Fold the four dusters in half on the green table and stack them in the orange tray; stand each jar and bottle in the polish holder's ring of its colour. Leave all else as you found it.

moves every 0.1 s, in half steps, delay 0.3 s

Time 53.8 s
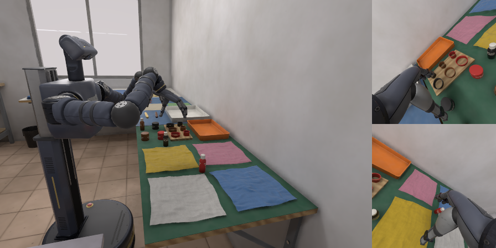C519 R482570483500600500600500507096t515488623i521606624m504606625r487607622l472604602e448548405 L446583582500600500400500492096t515512623i521394624m504394625r487393622l472396602e377585624

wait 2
R498502502502500502500
R494506506506498504500
R487510509510498509500e498504496
R483512511511498513500e496500492
R479514513515496517500e495504488
R473516517519496519500e495512488
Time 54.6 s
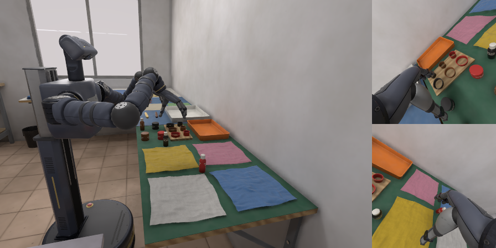C519 R481571484496600504600503508096t515488623i521606624m504606625r487607622l472604602e447549404 L446583582500600500400500492096t515512623i521394624m504394625r487393622l472396602e377585624

R467516520525498523500e493514484
R461514524529498528500e491514479
R457510526530498532500e491512483
R450504527532500536500e489514479
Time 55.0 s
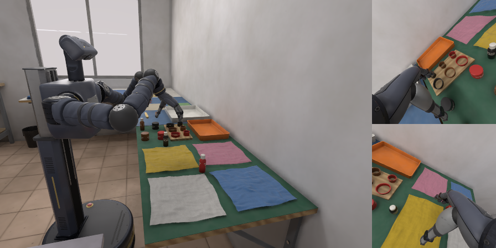C519 R474574489481597518598517512096t515488623i521606624m504606625r487607622l472604602e446551401 L446583582500600500400500492096t515512623i521394624m504394625r487393622l472396602e377585624

R446498529536502540500e489520479
R444488529540504544500e485518473
R444478527541508550500e484522471
R447466523543510554500e482520471
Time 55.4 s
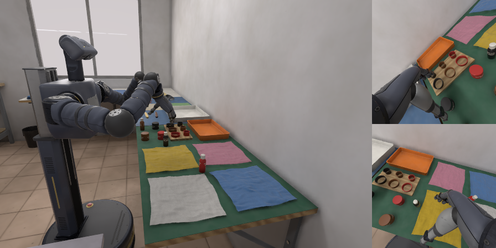C519 R462575496457581540590538519096t515488623i521606624m504606625r487607622l472604602e444554397 L446583582500600500400500492096t515512623i521394624m504394625r487393622l472396602e377585624

R451454521545512559500e480518471
R459440518545516563500e479522473
R471432510546520569500e476522469
R486424503546522573500e474518467
